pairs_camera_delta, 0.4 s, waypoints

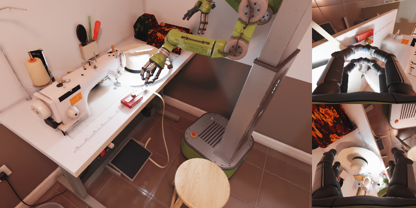R 225 -473 1171, -37 65 67, 52 74 -43, 126, tips 18 -74 147, 18 74 147, -18 74 147, -18 -74 147. L -54 -127 1019, -57 82 8, -46 -24 -85, 3, tips 19 8 145, 18 -10 146, -18 -6 145, -18 5 143. Base. Camera 1455, 3 -73 -68

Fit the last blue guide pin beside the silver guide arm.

R: position x=+0 y=+0 z=+0 rotation rx=+0.0 ry=+0.0 rz=+0.0 ring ring_x=+0 ring_y=+0 ring_z=+0 | L: position x=-13 y=-1 z=+16 rotation rx=-4.6 ry=+6.8 rz=+12.2 grip=-3 thumb thumb_x=+0 thumb_y=-8 thumb_z=-3 index index_x=+0 index_y=+15 index_z=-7 middle middle_x=+0 middle_y=+12 middle_z=-5 ring ring_x=+0 ring_y=-9 ring_z=-4
